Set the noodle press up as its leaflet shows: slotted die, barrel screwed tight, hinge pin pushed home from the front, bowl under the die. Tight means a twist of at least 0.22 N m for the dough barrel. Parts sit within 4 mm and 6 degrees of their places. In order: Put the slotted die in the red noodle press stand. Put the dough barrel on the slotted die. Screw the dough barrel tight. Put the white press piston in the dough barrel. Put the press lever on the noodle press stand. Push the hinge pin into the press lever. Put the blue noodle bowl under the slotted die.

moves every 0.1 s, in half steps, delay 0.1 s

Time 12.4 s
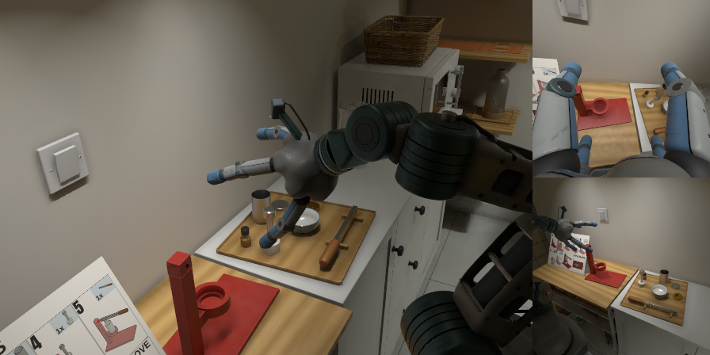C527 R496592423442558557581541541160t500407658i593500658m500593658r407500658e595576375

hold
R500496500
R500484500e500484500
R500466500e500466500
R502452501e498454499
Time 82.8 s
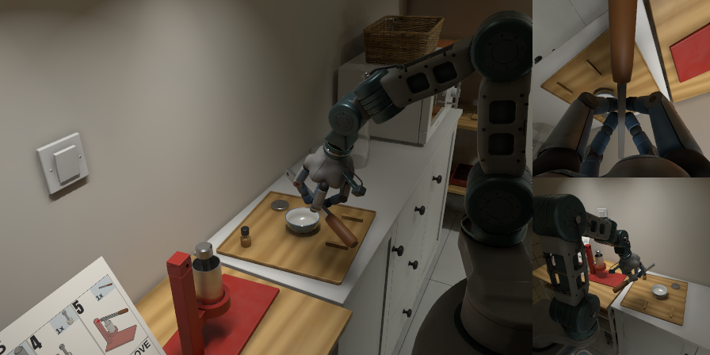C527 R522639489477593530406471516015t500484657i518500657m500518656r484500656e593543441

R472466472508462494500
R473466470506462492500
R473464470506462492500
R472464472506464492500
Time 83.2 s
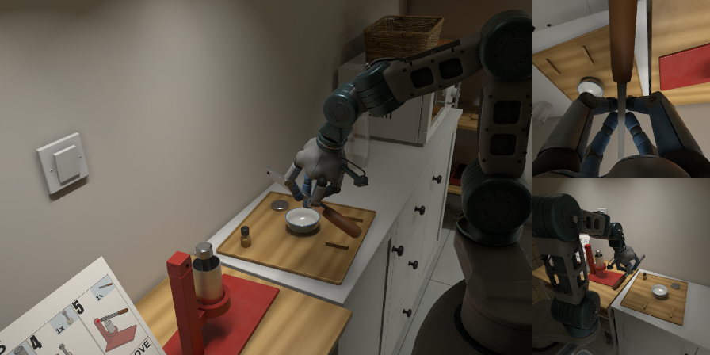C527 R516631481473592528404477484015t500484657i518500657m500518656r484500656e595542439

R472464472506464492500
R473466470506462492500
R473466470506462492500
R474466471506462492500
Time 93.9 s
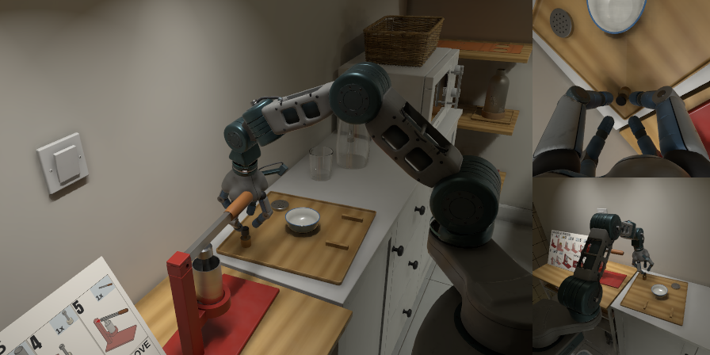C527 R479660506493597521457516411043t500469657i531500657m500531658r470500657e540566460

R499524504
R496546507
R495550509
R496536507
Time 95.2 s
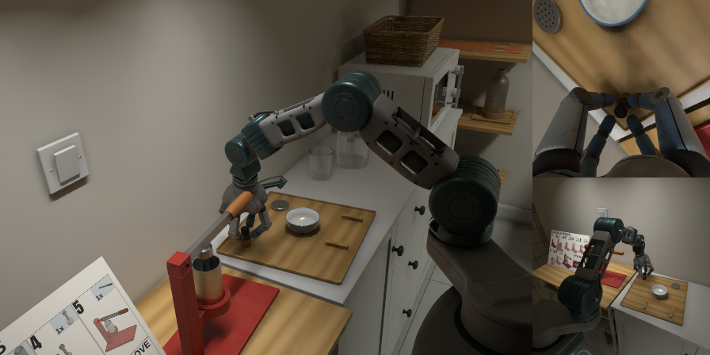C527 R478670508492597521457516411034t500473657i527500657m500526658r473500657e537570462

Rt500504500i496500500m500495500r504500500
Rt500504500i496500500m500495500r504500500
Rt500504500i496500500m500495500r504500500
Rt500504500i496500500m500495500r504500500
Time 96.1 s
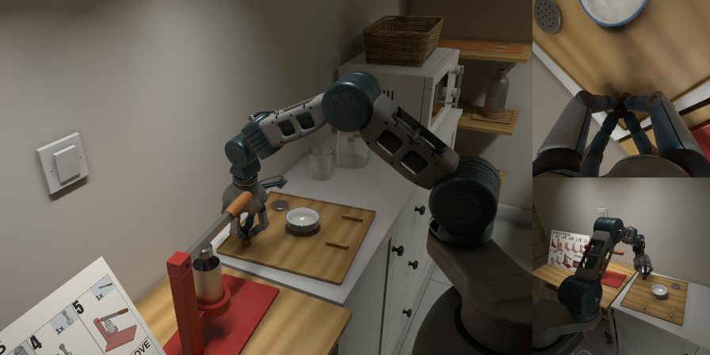C527 R478670507492597521457516411022t500479657i520500658m500519658r481500658e537570462

Rt500513494i481500490m500479490r518500490
hold
R502490501i483500491r516500491
R502470501
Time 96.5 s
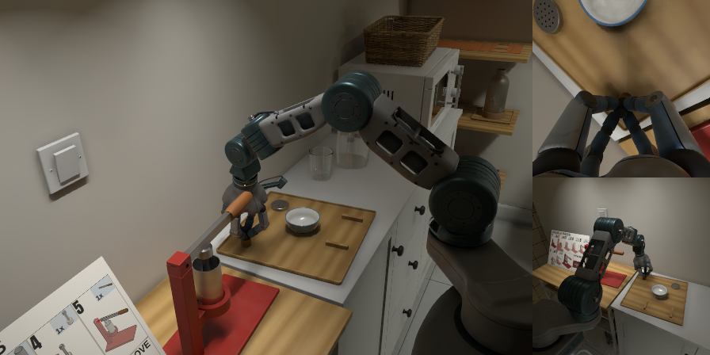C527 R478670507492597521457516411017t500481657i519500657m500517657r483500657e537570462

R502454501
R500444500
R500448500
R498456499
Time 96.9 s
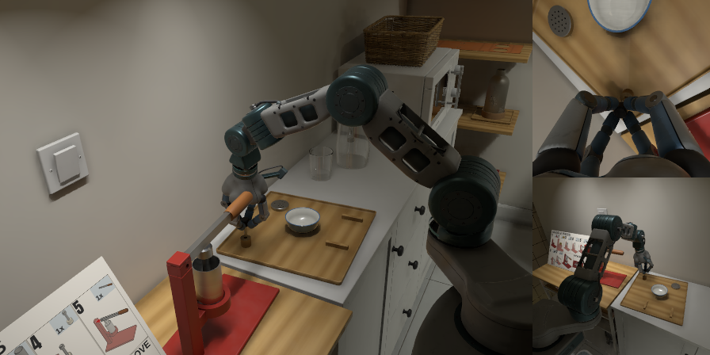C527 R478661508492597521457516411017t500481657i519500657m500517657r483500656e539567461

R498470499
hold
R500496500
Rm500481489r515500492
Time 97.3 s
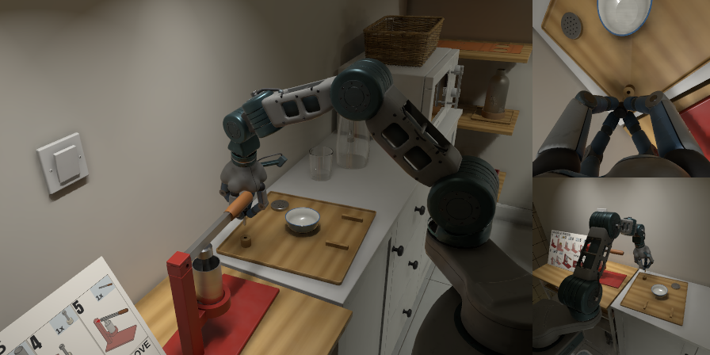C527 R478655508492597521457516411017t500481657i519500657m500517657r483500656e540564460

hold
R512496492502504504500
R534492474504508514500
R557484459507512524500
R572480448509516530500e613448461
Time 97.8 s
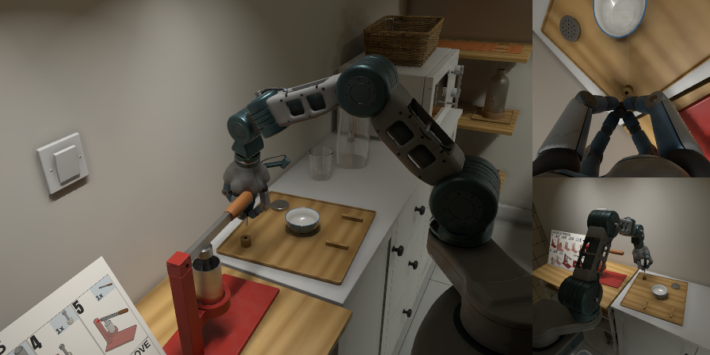C527 R483654504487596524452515413017t500481657i519500657m500516657r483500656e551558456

R574480442507518532500
R573478436505518532500
R564478431501520530500
R552480427497522529500
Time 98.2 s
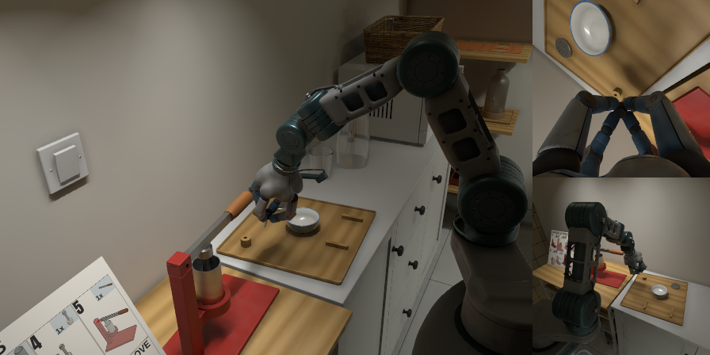C527 R497649492468589532439506421017t500481657i519500657m500516657r483500656e574548446

R539480421493524528500
R526478415488526524500
R513478412485526521500
R498480411482526519500m500480489r514500493
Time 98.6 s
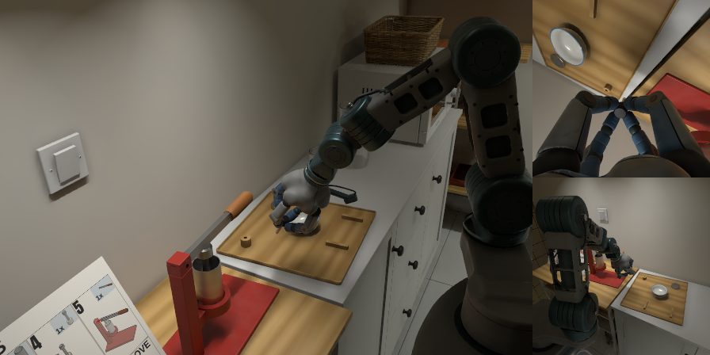C527 R505644475457584534426489434017t500481657i519500657m500516657r483500656e588544439

R490480411480528518500
R483482414479528516500
R478482417479528516500
R473482423480528515500
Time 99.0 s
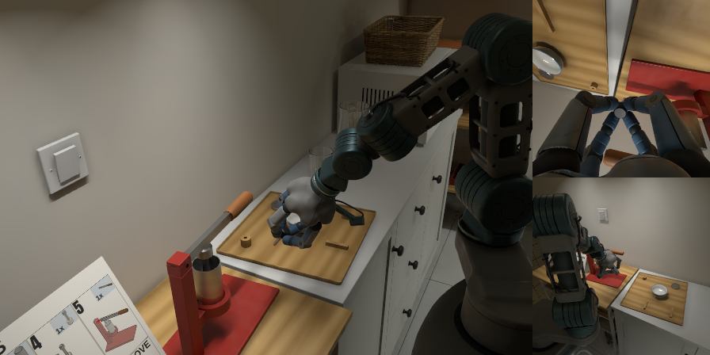C527 R503640456452582532417470453017t500481657i519500657m500516657r483500656e590543436

R466482425480528515500e480504483
R462484427479526516500
R461484431479526516500
R455484435479528516500
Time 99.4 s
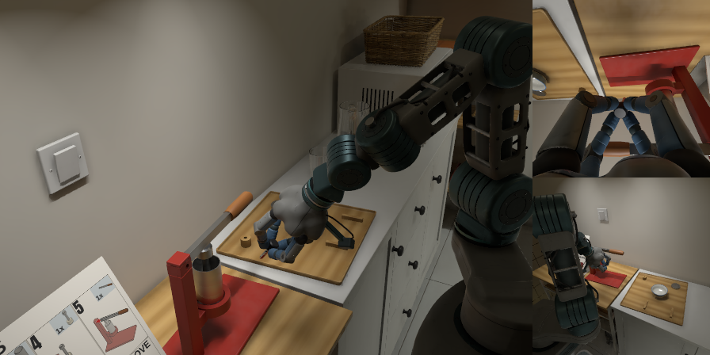C527 R497636442450581530414457473017t500481657i519500657m500516657r483500656e586543434

R458486437480528518500
R464486440483526520500e464502481
R473486444488524524500e463498482
R476488447490524528500e462498480
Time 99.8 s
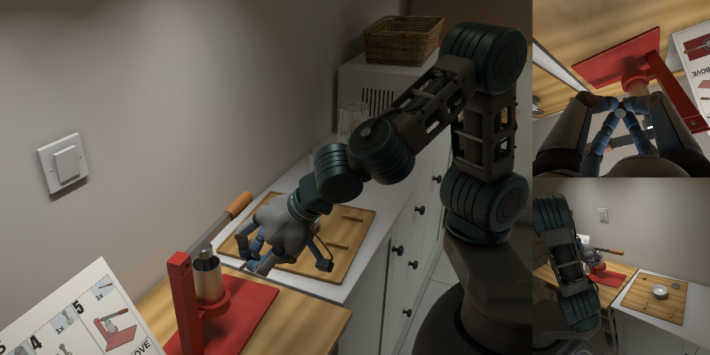C527 R487632427444578530419442500017t500481657i519500657m500516657r483500656e576544429

R483488452490522531500e465500474
R492490457493520531500e464502468
R495490462496518533500e463504460
R496492463498516534500
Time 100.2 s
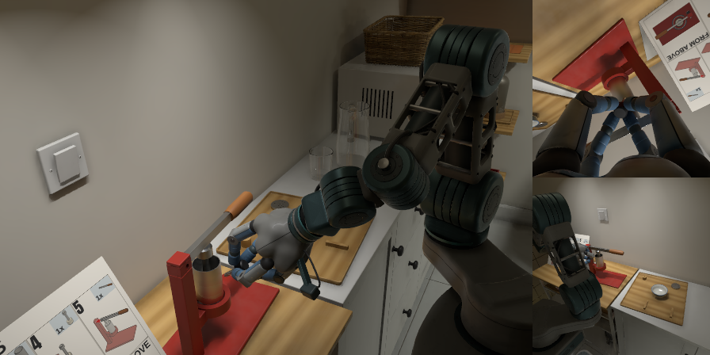C527 R484630418434566535435426516017t500481657i519500657m500516657r483500656e569544423

R501492464496516536500
R507492469496514536500
R506494471499512536500
R506496471499512536500
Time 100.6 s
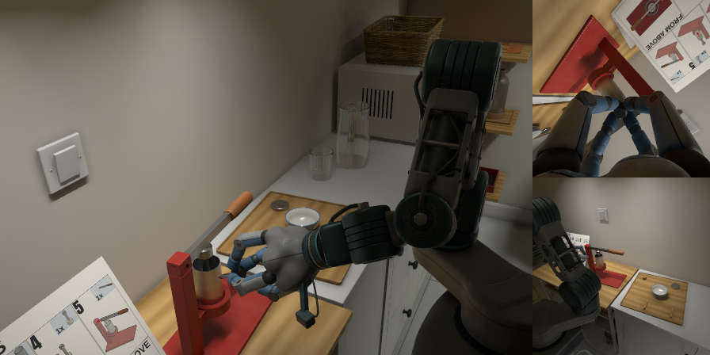C527 R484628411424551540455414523017t500481657i519500657m500516657r483500656e566547413

R506496471498512537500t500512494m501479488r513500493
R506494471498510537500
R496494476498508537500e479540413
R477494487498506534500e470544423
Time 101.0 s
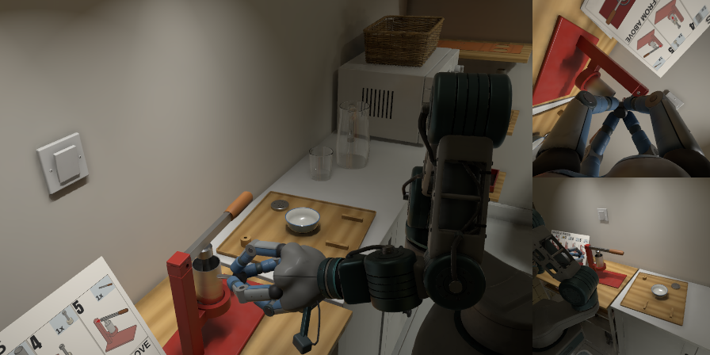C527 R485626405417530546481406527016t500481657i519500657m500516657r483500656e563554396

R457496501500504526500e461536447
R446498518500502513500e452518476
R455498520
R477500512
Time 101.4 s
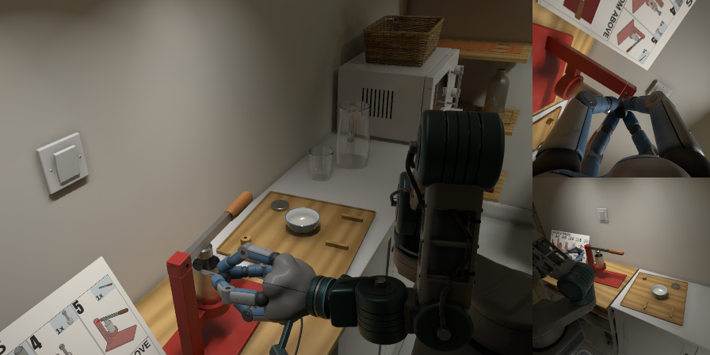C527 R477624405414515549500404529016t500481657i519500657m500516657r483500656e555561384

hold
hold
hold
R492498504
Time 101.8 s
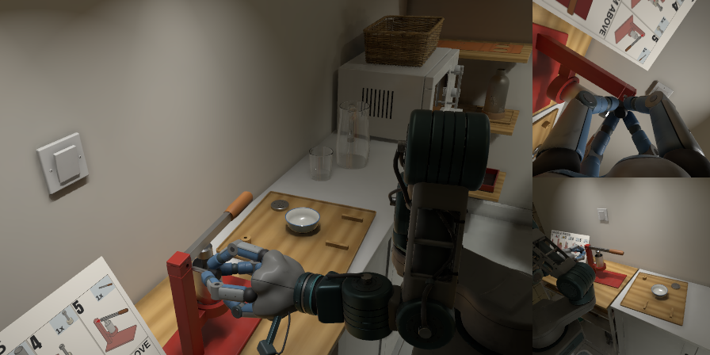C527 R474624407414515548500404529016t500481657i519500657m500516657r483500656e553561385

R486498507498500499500r512500494
R484498507
R486500507
R492500504
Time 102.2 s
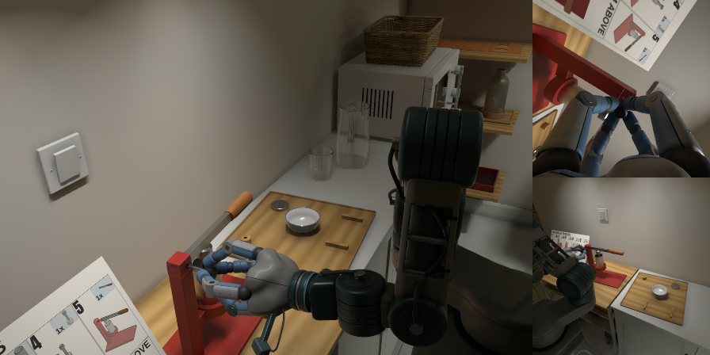C527 R472624408414516548499404530016t500481657i519500657m500516657r483500656e551560386

hold
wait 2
R499500502
R493500505
R486500507
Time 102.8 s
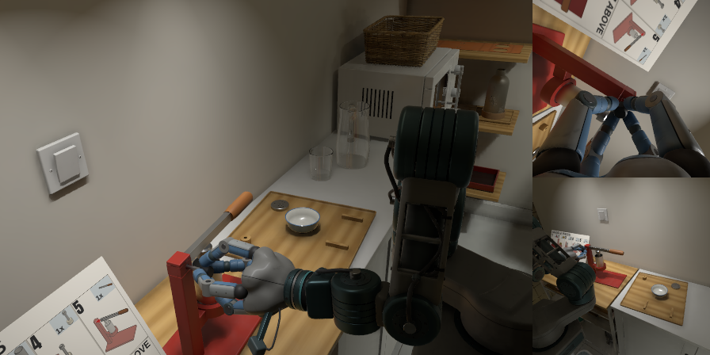C527 R471624408414516548499404530016t500481657i519500657m500516657r483500656e550560386

R482500509m501478487
R482500509
R484500507
R484500507
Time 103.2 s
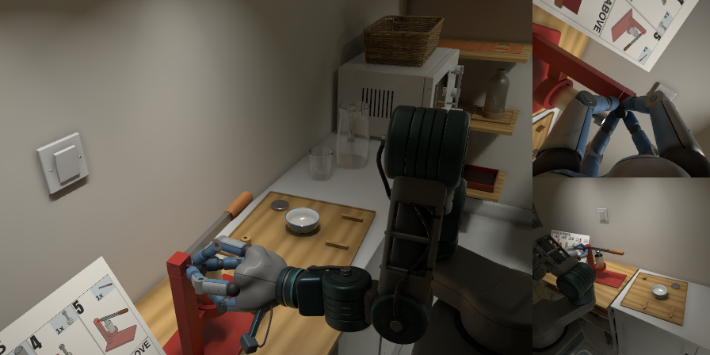C527 R467624410414516548499404529016t500481657i519500657m500516657r483500656e547561387

hold
hold
R500498500
hold
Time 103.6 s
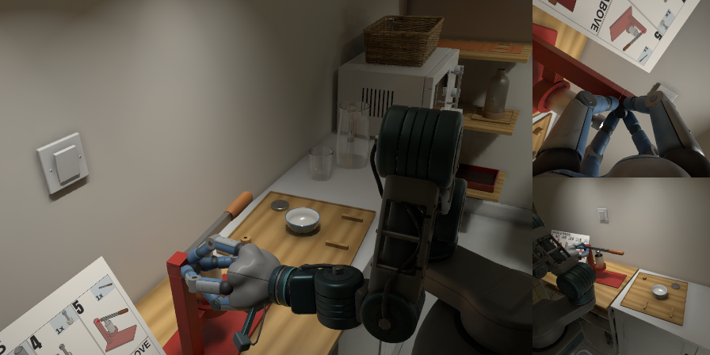C527 R465624411414516548499404529016t500481657i519500657m500516657r483500656e546561388

Rt500509496i488500494m501483491r509500496
R500500500t500503499i496500498m500494497r503500499
R500502500t500499500i501500500m500501500r499500500
Rt500497500i503500500m500503500r497500500
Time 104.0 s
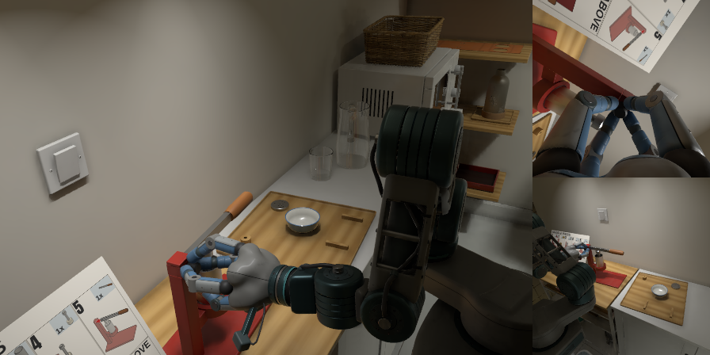C527 R465624411414516548499404530019t500480657i520500657m500517658r482500657e546561388

Rt500495500i505500500m500505500r495500500
Rt500494500i506500500m500509499r493500500
Ri507500500
Rt500499500i506500501m500505500
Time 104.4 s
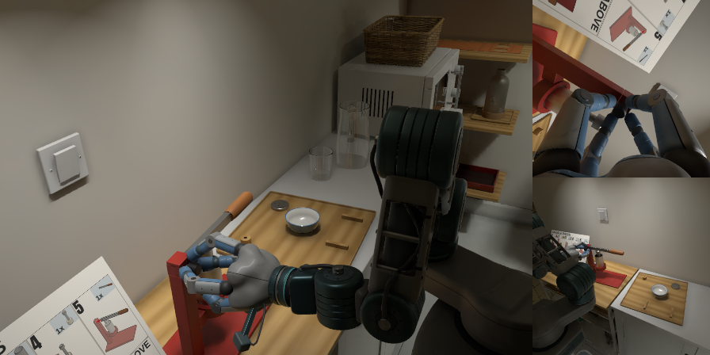C527 R465624411414516548499404530032t500474657i525500657m500525657r476500657e546561388

R503500500i502500500m500501500
R512500495
R522500489i499500500
R526502488
